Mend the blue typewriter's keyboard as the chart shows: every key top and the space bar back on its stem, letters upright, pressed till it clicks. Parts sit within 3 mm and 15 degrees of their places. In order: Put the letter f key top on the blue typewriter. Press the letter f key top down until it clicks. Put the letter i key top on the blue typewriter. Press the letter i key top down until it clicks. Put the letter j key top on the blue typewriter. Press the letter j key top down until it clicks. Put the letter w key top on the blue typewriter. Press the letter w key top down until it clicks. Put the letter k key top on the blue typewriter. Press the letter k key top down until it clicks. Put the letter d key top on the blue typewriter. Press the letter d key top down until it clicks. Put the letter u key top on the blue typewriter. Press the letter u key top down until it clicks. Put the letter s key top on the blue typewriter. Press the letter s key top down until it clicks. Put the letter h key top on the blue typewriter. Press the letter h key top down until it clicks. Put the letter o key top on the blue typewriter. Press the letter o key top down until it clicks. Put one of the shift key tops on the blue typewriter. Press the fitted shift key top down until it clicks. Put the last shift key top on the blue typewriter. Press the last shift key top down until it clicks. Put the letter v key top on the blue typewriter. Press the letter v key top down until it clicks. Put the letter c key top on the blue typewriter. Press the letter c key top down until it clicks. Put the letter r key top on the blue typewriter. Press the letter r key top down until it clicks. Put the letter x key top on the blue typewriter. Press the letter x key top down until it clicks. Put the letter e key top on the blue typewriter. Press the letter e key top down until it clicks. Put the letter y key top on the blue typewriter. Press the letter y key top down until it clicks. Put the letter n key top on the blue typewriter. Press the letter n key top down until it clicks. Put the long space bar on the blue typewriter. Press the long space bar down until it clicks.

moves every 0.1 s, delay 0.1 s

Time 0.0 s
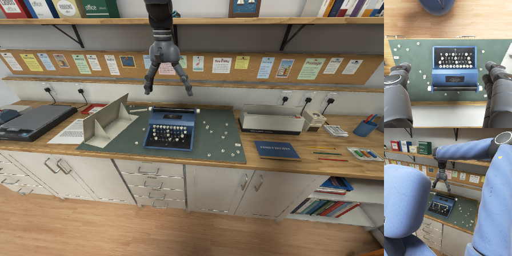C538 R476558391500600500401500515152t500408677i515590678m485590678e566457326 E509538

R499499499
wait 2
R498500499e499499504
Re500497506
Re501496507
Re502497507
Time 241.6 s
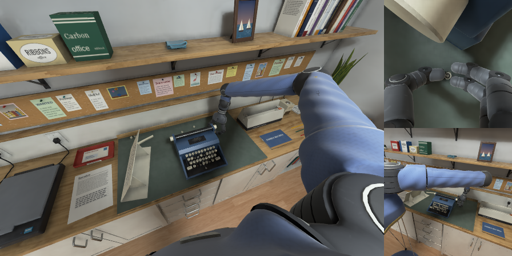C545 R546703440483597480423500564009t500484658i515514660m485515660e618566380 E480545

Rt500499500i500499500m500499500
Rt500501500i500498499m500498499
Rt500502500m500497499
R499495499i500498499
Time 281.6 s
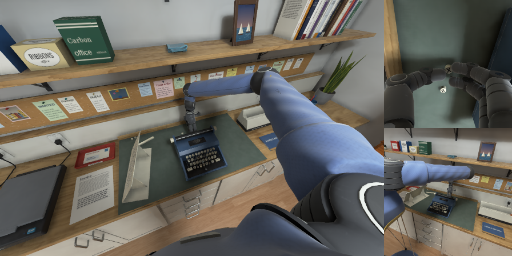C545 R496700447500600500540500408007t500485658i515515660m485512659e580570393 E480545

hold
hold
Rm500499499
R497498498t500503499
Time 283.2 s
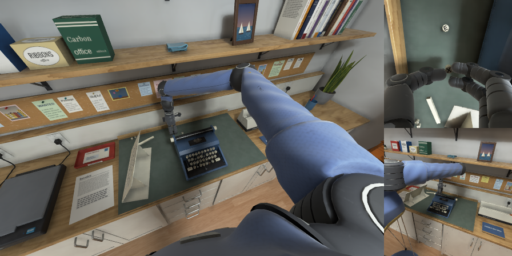C545 R460691430500600500539500408006t500485658i515515660m485512659e556568396 E480545

R478494483e482498500
R479494483
R479494482
R481494480e483494500
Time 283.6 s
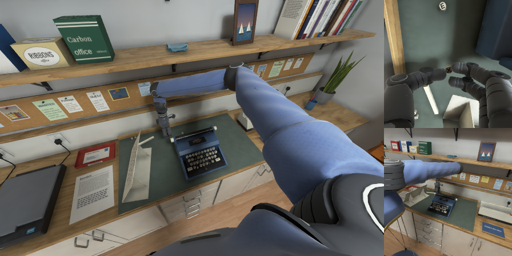C545 R450689423500600500539500408006t500485658i515515660m485512659e548567396 E480545

R482494477500499500500e482486500
R484493475500498500500e485488500
R487494471500494500500
R491493466500489500500
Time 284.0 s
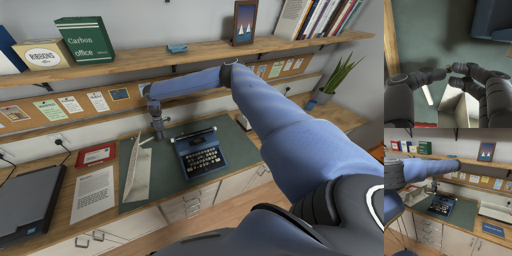C545 R443688413500600501543500410006t500485658i515515660m485512659e543563396 E480545

R501489458500484500500
R513489451499481500500
R527488450499478500500
R539487452499476500500
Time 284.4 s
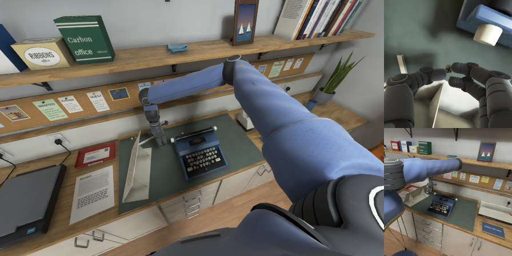C545 R448683394500600501565501424006t500485658i515515660m485512659e549559397 E480545

R548486456499474500500
R553488460499474499500e545483499
R555490464499475499500
R556492467499475499500
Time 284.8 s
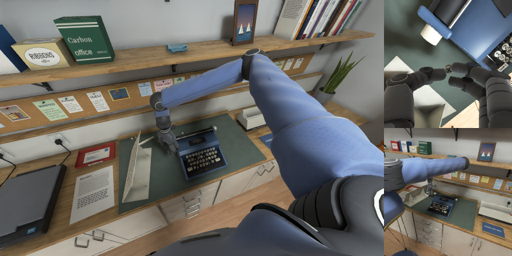C545 R466679380500600501586501449006t500485658i515515660m485512659e562555397 E480545

R558501469499475499500
R559509471499474499500
R559516474499475499500e552507488
R555519476499477499500e550508486
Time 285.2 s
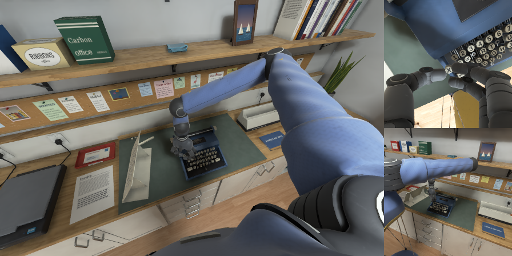C545 R493681367500600501599500488006t500485658i515515660m485512659e588553393 E480545

R546522480499481499500
R533523485500486500500e536523488
R519522492500492500500e523524491
R508520495e511520495
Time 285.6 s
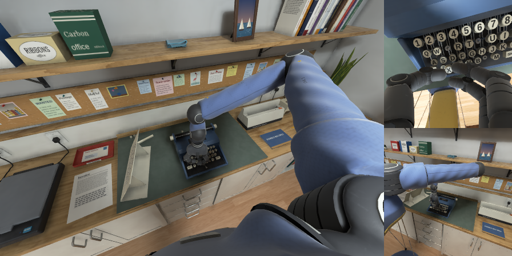C545 R508684361499600500600501509006t500485658i515515660m485512659e600552389 E480545

R500508499500499499500e509523497
R499502499e502503498
Re500491499
hold
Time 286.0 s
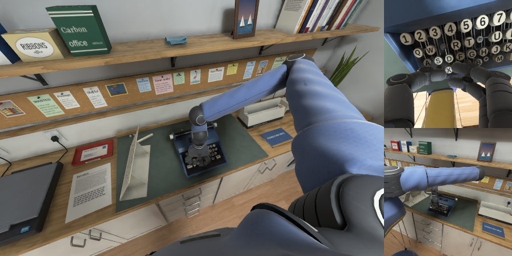C545 R509688360500600500599500511006t500485658i515515660m485512659e601557389 E480545

hold
R500500500
R499504499
hold
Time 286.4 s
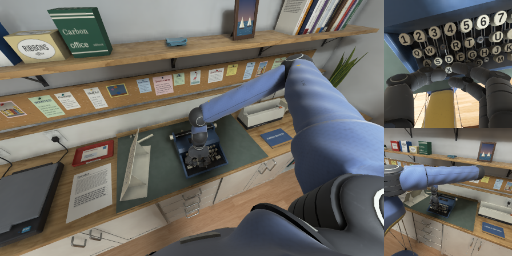C545 R509689360500600500599500510006t500485658i515515660m485512659e601557389 E480545

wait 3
Rt500501499i500498499
Rt500501500i500499500
Rt500498500i500502500m500502500
Rt500497500i500503500m500503500
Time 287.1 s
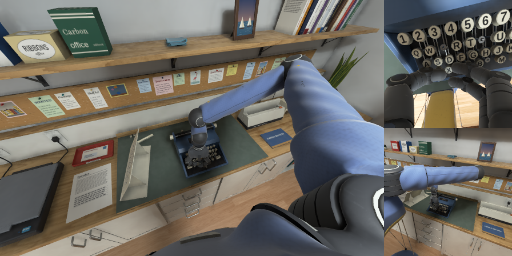C545 R509689360500600500599500510006t500485658i515516660m485512659e601558389 E480545

Rt500495500i500505500m500505500
Rt500495500i500505500m500505500
Rt500495501i500505501
Ri500504501
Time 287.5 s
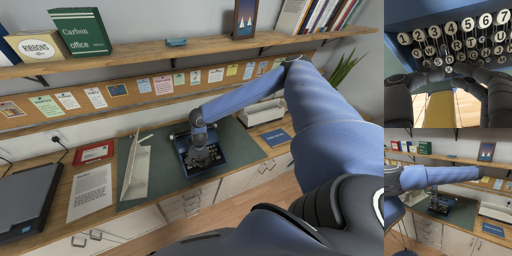C545 R509689360500600500599500510016t500480658i515520659m485517659e601558389 E480545

Rt500497501i500504501
hold
R497497497500500503500
R492493494499500508500i500502501
R490492493499500510500i500499500m500501500
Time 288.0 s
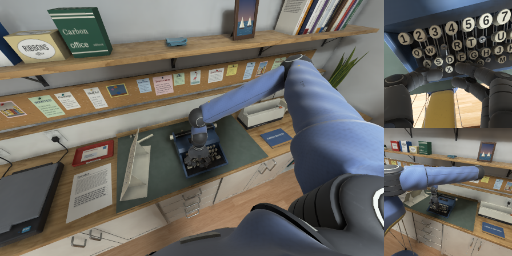C545 R508688360497600500599503510020t500478659i515523660m485518659e605558387 E480545

R491494493499500509500t500501500i500497500m500501501
R493501495500500506500m500502501
R496507497
R498509498500500501500
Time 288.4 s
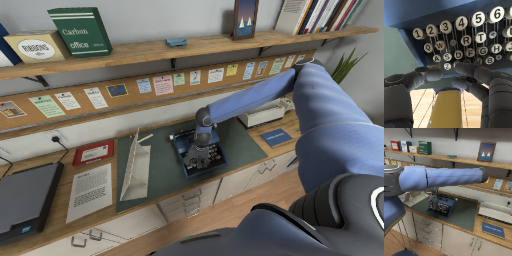C545 R504688358487599499599513510019t500478659i515521660m485519659e611561385 E480545

R499507499i500500501
R499506499
R498505499i500501504
Ri500502506
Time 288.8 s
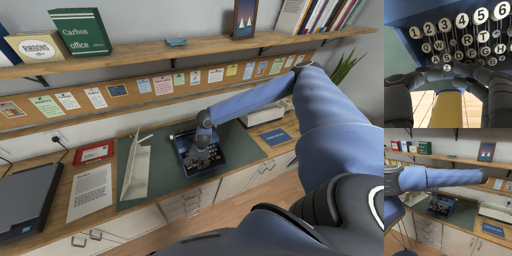C545 R505689358487599500599513510018t500479659i515518656m485520659e611562385 E480545

hold
Ri500503507
R498501499i500504507
R498495499i500504508
